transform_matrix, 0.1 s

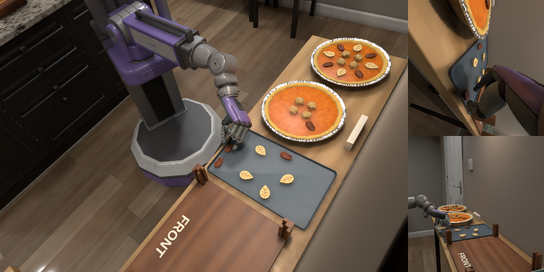R 681 42 871, 24 -68 -69, 95 33 0, 10, tips 15 27 122, 15 68 123, 6 36 87, -8 31 78, -18 32 70. Base. Camera 1094 -153 1543, -57 17 -80, 49 85 -17
matrix: -0.226 0.945 0.236 0.681 0.656 0.326 -0.681 0.042 -0.720 0.001 -0.694 0.871; gripper: 0.010; thumb: 0.015 0.027 0.122; index: 0.015 0.068 0.123; middle: 0.006 0.036 0.087; ring: -0.008 0.031 0.078; little: -0.018 0.032 0.070
base: 0.000 0.000 0.000

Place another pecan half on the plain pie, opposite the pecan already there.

matrix: -0.226 0.946 0.235 0.682 0.656 0.326 -0.681 0.043 -0.720 0.000 -0.694 0.864; gripper: 0.009; thumb: 0.015 0.028 0.122; middle: 0.006 0.036 0.086; ring: -0.008 0.031 0.077
